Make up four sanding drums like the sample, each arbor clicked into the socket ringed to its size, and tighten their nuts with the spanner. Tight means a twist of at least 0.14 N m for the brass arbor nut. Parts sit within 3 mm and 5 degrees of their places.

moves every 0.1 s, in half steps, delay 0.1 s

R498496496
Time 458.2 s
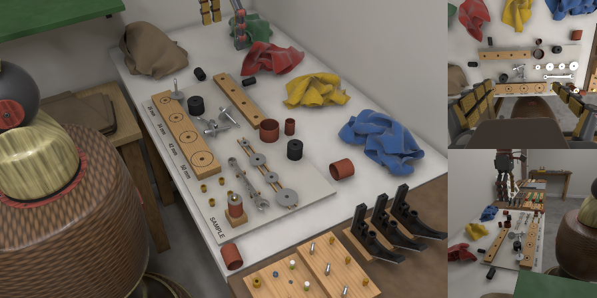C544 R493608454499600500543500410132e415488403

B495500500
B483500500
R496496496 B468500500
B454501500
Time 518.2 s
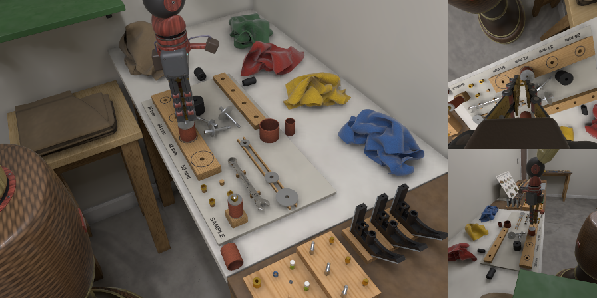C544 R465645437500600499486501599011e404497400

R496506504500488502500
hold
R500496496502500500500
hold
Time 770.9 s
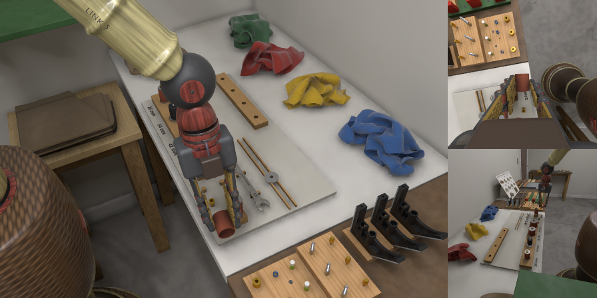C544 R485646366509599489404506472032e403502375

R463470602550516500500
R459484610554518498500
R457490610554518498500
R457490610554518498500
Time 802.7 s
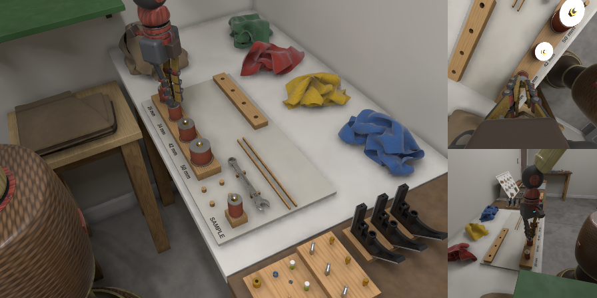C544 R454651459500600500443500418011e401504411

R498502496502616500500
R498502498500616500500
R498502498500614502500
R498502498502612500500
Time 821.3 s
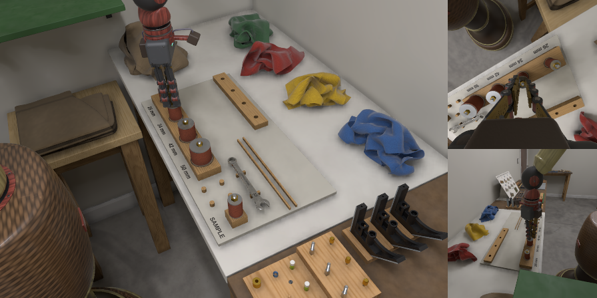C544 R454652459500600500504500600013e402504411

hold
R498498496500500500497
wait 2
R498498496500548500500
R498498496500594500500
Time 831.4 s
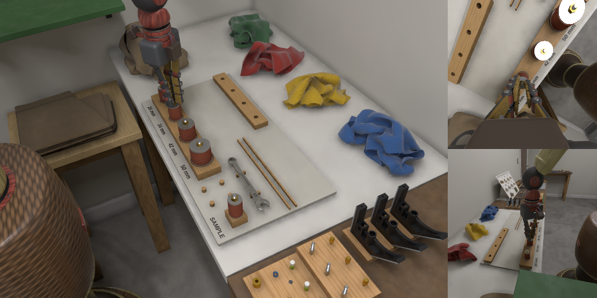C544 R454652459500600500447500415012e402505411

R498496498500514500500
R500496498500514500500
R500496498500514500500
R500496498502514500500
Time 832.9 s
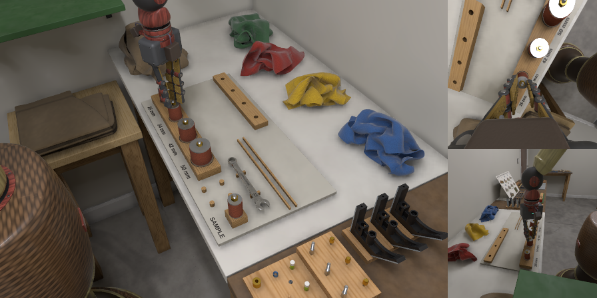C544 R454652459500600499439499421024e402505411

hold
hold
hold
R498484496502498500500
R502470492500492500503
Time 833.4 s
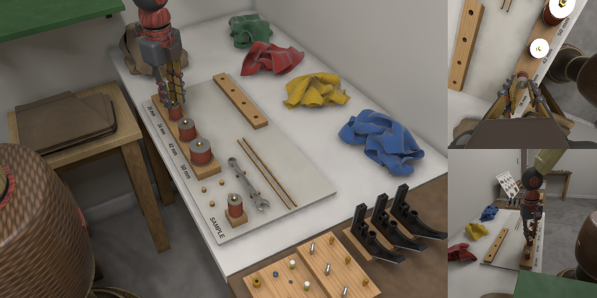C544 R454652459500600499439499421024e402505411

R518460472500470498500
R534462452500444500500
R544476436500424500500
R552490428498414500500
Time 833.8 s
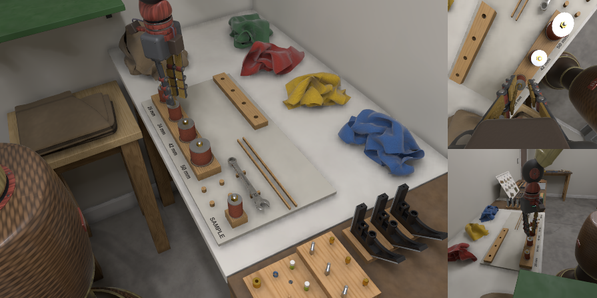C544 R459645453500600500464500407027e401501405

R552500426498408500500
R552500428498408498500
R552502426498408498500
R552502426498408498500
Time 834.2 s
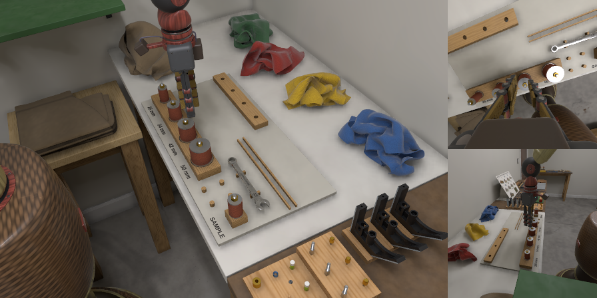C544 R469645440500600500521501402027e405502400

R552504426498408498500
R552508426498408498500
R552516426498408498500
R554524426498410498500
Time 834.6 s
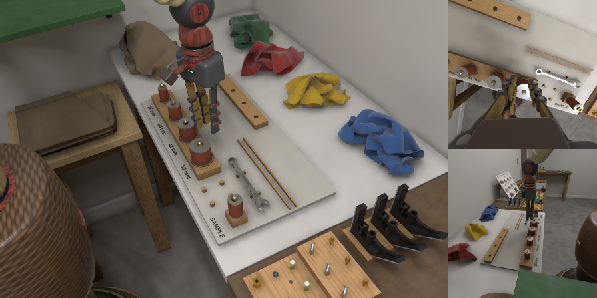C544 R481647424500600501578501437027e411503395

R552536426498410498500
R552542428498410498500
R548544432498414498500
R542538440498424498500
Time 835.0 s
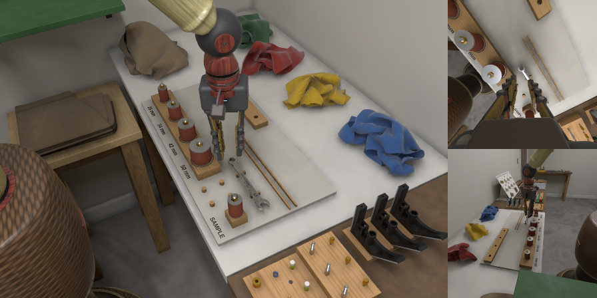C544 R492654409500600501600500499027e421509390

R528528458498444498500
R516516474498466498500
R506504490498484498500
R500500496
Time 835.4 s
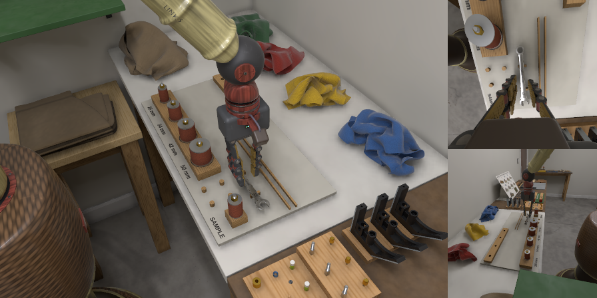C544 R500661399500600501592500540027e428514387

hold
hold
hold
hold
R496496502
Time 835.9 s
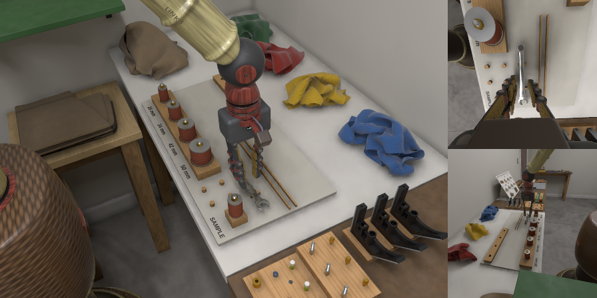C544 R500661399500600500591500542027e429514387

hold
hold
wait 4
R498504500
R498514500
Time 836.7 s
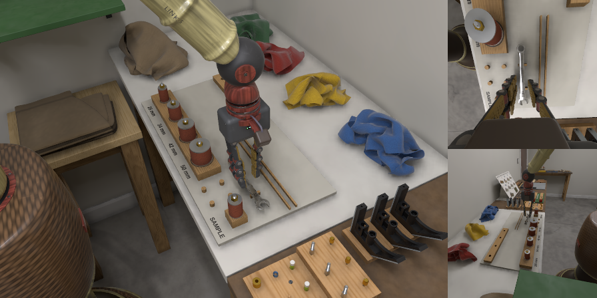C544 R500661399500600500591500542027e429514387

R498524500
R498524500
R498520500
R498512500
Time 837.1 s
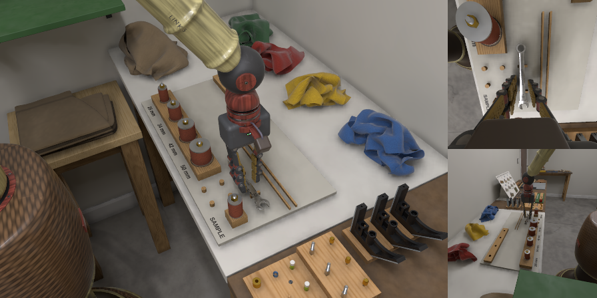C544 R500667399500600500591500542027e432517387

R498504500
hold
hold
R498496500500498500473
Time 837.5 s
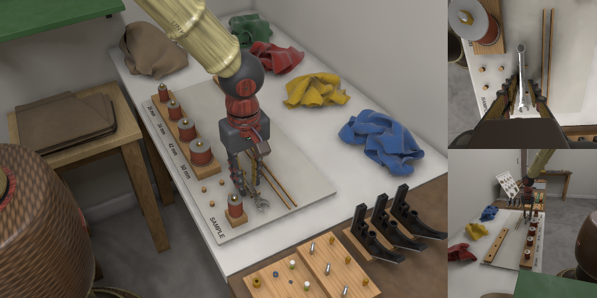C544 R500668399500600500591500542027e432518387

hold
hold
hold
hold
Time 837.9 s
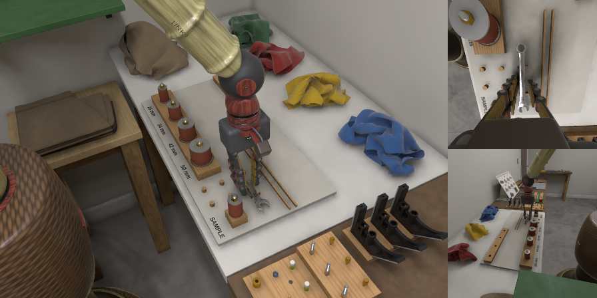C544 R500668399500600500590500543021e432518387

hold
hold
hold
hold
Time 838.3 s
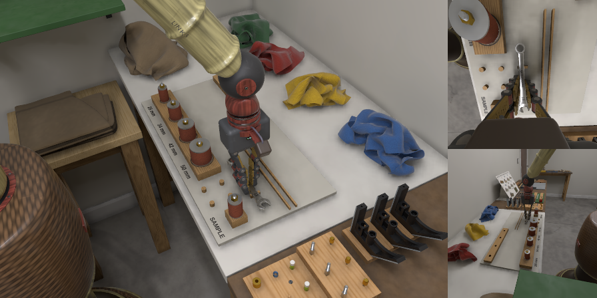C544 R500668399500600500590500543013e432518387

hold
hold
hold
R498484498
R496468502500502500500
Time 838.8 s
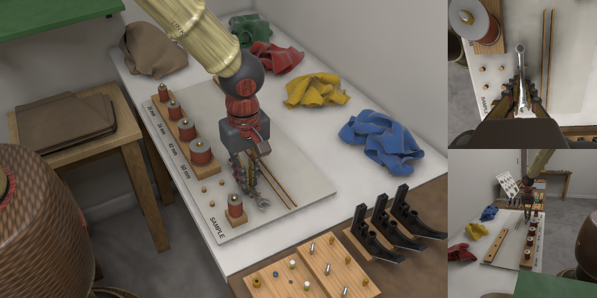C544 R499668399500600500590500543013e432517387

R488452526500512500500
R476446552500524500500
R468450580500534500500
R461458596500542500500
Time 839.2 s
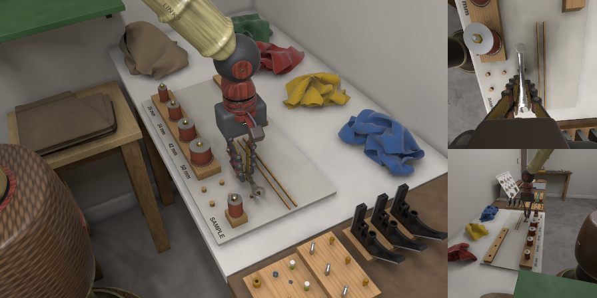C544 R497660405500600500594500534013e427513389

R459462602502544500500
R457462602502544500500
R457464602502546502500
R459466602504546502500
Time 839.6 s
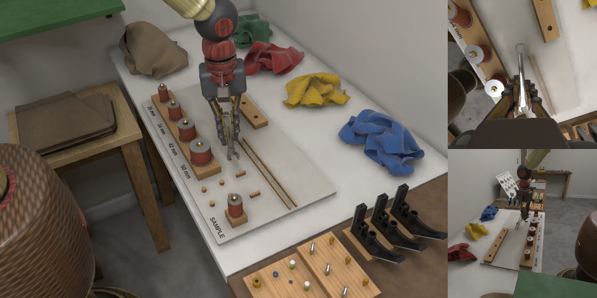C544 R488651428501600499600499499013e417508400

R461474604504548500500
R457484604502548502500
R455492606502548502500
R459494606504548500500
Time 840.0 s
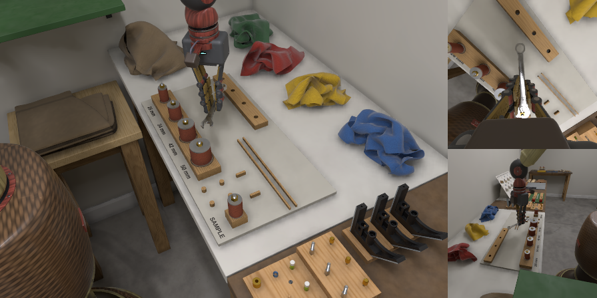C544 R480647451500600499593499464013e412508409

R459494604504548500500
R457496604504548502500
R459500606502546502500
R459508602502546500500
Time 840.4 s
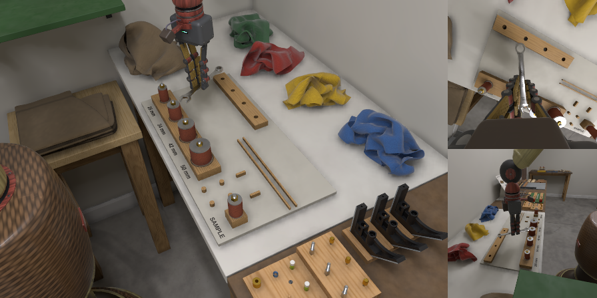C544 R472646471500600500578500437013e410510417

R463512592502542500500
R470512574504534500500
R482516544504522500500
R492520514
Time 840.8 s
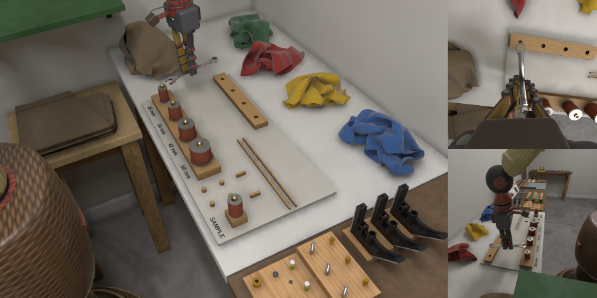C544 R465649491500600499556499417013e409515428

R500512500
R500502496
hold
hold
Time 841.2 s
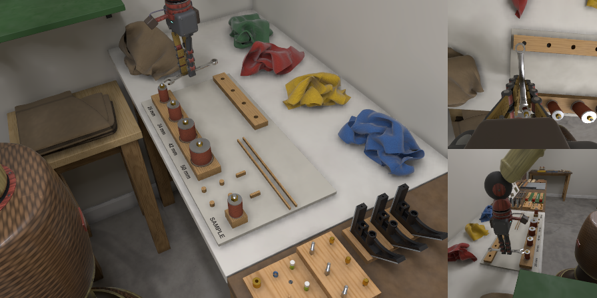C544 R464652493500600500552500415013e409516430

hold
hold
R502496496
hold
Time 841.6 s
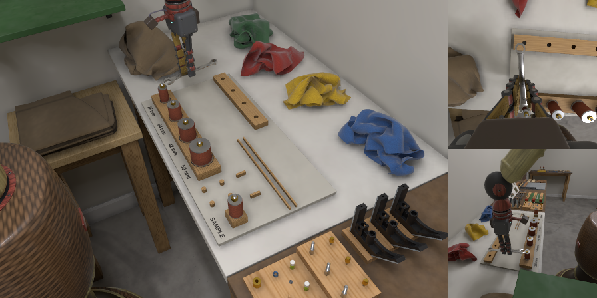C544 R464653493500600500552500415013e409516430

hold
hold
R498496496
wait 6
R498496496500502502500
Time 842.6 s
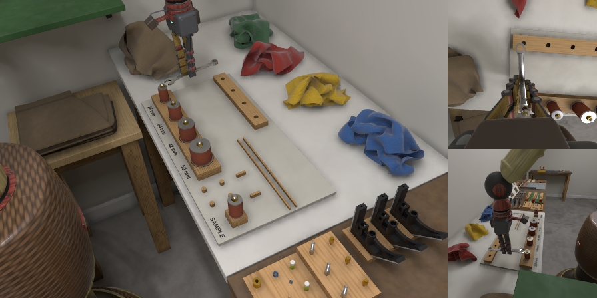C544 R464653493500600500552500415013e410516430

R492496494498504502500
R490496492498504502500
R488496490
R490496488
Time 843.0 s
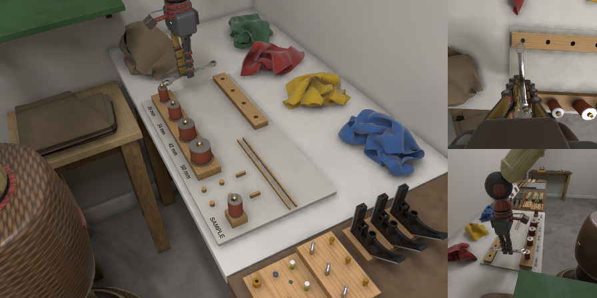C544 R463653492499600499551500414013e409516430

R492496490
R492496490
R492496490
R492496490
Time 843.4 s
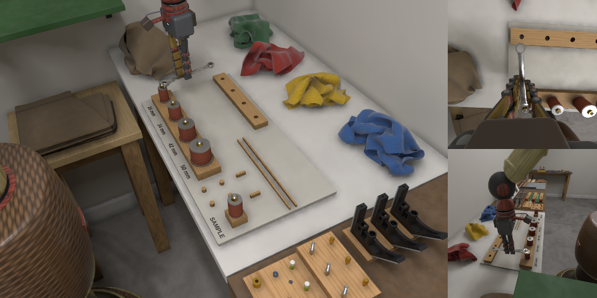C544 R461653490499600499551500414013e409515429

R494496492
R496496494
hold
hold
R502496494500508500500
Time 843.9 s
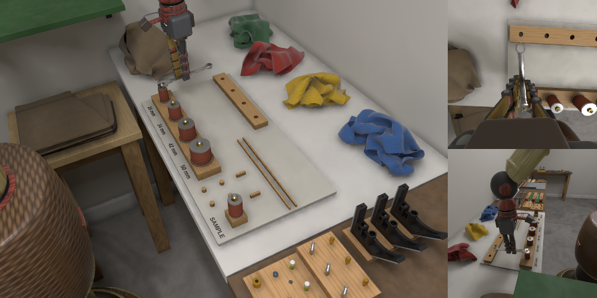C544 R460653489499600499551500414013e408515428

R504496490500516500500
R504496486500520500500
R504496484500522500500
R504496484500526500500
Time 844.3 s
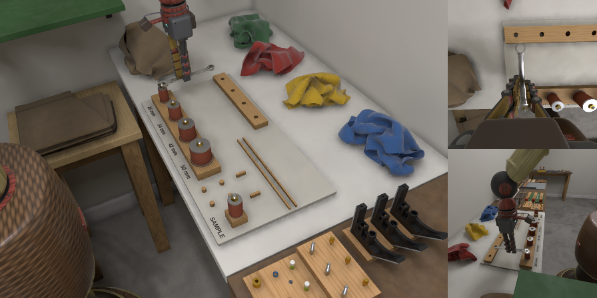C544 R461653488499600499540500408013e408514427

R504496482500528500500
R504496480500528500500
R504496480500530500500
R502496478500532500500
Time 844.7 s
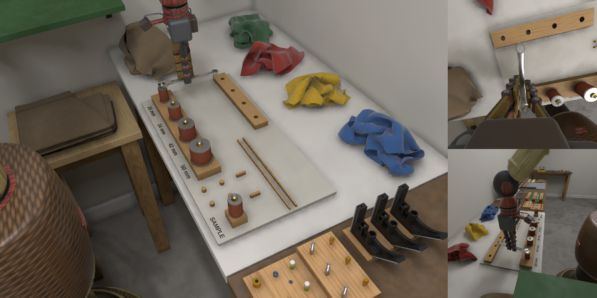C544 R462653485499600500524500403013e409514426

R502496478500532500500
R500496478500532500500
R498496480500530500500
R498496480498530500500
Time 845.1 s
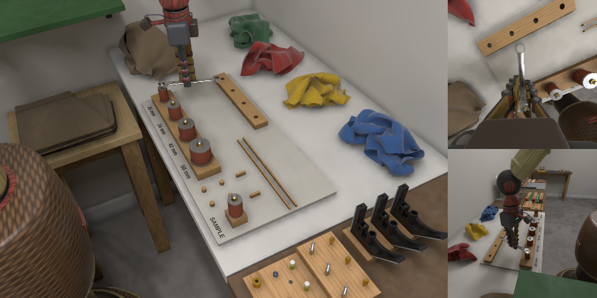C544 R463653480499600500498500400013e409512423

R498496480498530500500
R496496480500528500500
R496496482500526500500
R496496484500522502500
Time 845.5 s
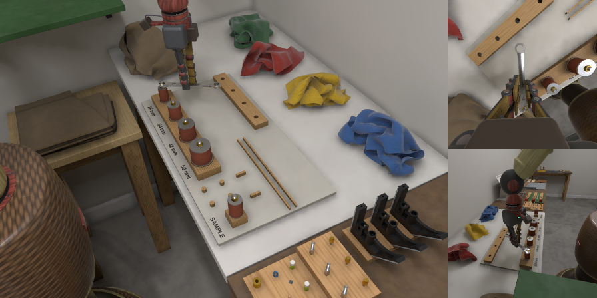C544 R463652477500600500478500402013e408511421

R496496486500518502500
R496496492500512500500
hold
hold
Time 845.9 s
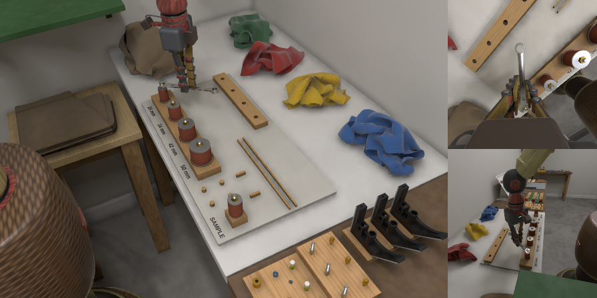C544 R462653475499600500469500405013e408511420

hold
hold
R498496500500498500500
R500494502500494500500
R506488500
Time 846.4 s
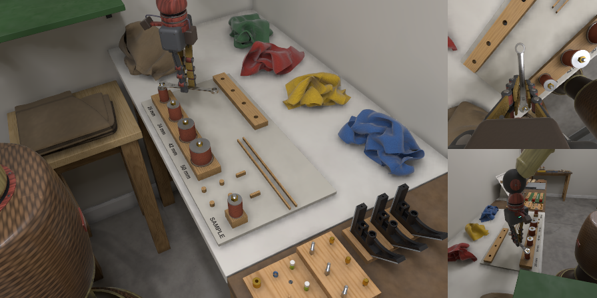C544 R462653475499600499469499405013e408511421

R512480498
R518470496502496500500
R522466494500488500500
R522474490500470500500
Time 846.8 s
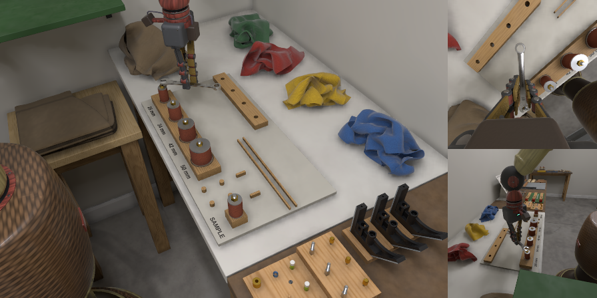C544 R464650476499600500472500404013e408510420

R524490486500452500500
R526500480500436500500
R528502480500428498500
R524510482500436498500
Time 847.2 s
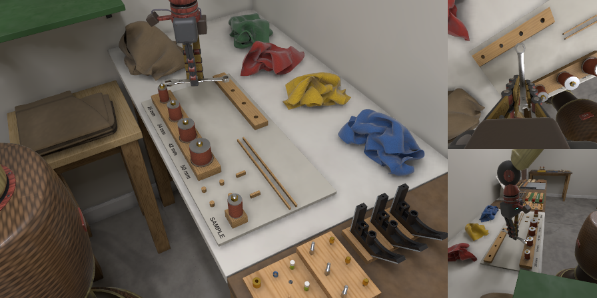C544 R471647473499600500511500401013e411510418

R516518484500450498500
R508522490500472500500
R504518494500488500500
R500508498
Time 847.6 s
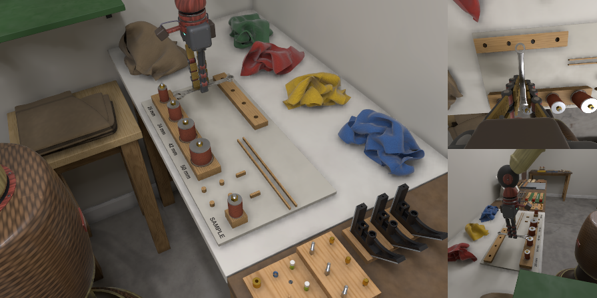C544 R474651471499600500540500408013e413512419

R498500498
hold
hold
hold
